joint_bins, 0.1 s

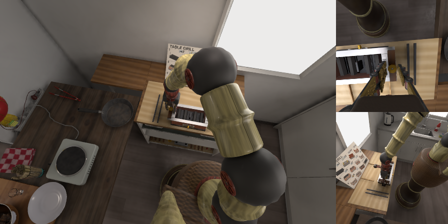R joints -40 24 41 88 0 27 -147, 442 352 140, 0 0 -100, -13 99 0, 35. Torso joints 417. Base. Camera 34 219 1045, 38 14 -91, 36 -93 0

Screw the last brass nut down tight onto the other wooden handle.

129 128 128 128 130 128 116 0 128 128 128 128
